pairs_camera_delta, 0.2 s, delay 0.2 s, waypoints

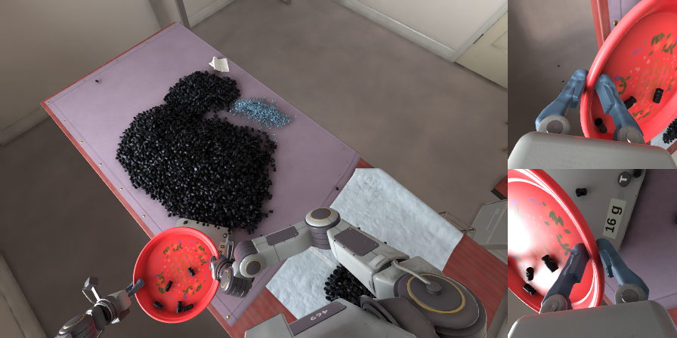R -118 297 688, -42 8 91, 90 -8 42, 8. L -369 366 660, 22 -10 97, 88 -40 -24, 9. Base. Camera 1572, 0 -38 -93

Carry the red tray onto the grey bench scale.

R: position x=-10 y=+21 z=+31 rotation rx=+0.0 ry=+0.2 rz=-0.4 grip=-8 | L: position x=-11 y=+22 z=+31 rotation rx=-0.6 ry=-1.4 rz=-0.4 grip=-8 | base forward=+0 left=+0 turn_left=+0.0
